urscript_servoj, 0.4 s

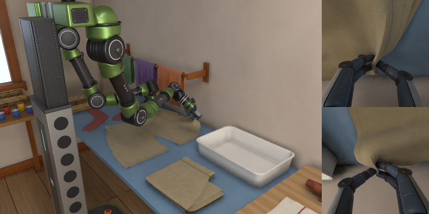R joints -17 17 85 -51 -87 -66, 664 -165 95, 52 -7 -85, 0 100 -8, 0, tips 0 -5 141, 12 9 144, -12 8 144. L joints -17 11 90 -47 -94 -73, 592 168 61, 35 5 -94, 1 100 6, 0, tips 0 7 142, 12 -9 145, -12 -9 144. Torso joints 658. Base. Camera -427 -1293 811, 54 75 -38, 80 -60 -3
servoj([-0.2976, 0.2883, 1.4801, -0.8981, -1.5139, -1.1539]) # right
rq_move(255) # right
set_thumb([0.000, -0.005, 0.141]) # right
set_index([0.012, 0.009, 0.144]) # right
set_middle([-0.012, 0.008, 0.144]) # right
servoj([-0.3052, 0.1903, 1.5736, -0.8271, -1.6473, -1.2666]) # left
rq_move(255) # left
set_thumb([0.000, 0.007, 0.142]) # left
set_index([0.012, -0.009, 0.145]) # left
set_middle([-0.012, -0.009, 0.144]) # left
set_torso([0.658])
set_base([0.000, 0.000, 0.0000])

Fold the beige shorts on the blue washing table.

servoj([-0.3183, 0.2084, 1.7307, -0.8986, -1.6128, -1.2423]) # right
set_thumb([0.000, 0.012, 0.131]) # right
set_index([0.012, -0.008, 0.136]) # right
set_middle([-0.012, -0.008, 0.136]) # right
servoj([-0.3226, 0.0919, 1.7701, -0.8503, -1.6567, -1.2600]) # left
set_thumb([0.000, -0.013, 0.130]) # left
set_index([0.012, 0.008, 0.137]) # left
set_middle([-0.012, 0.008, 0.136]) # left
set_base([0.000, 0.000, -0.0002])
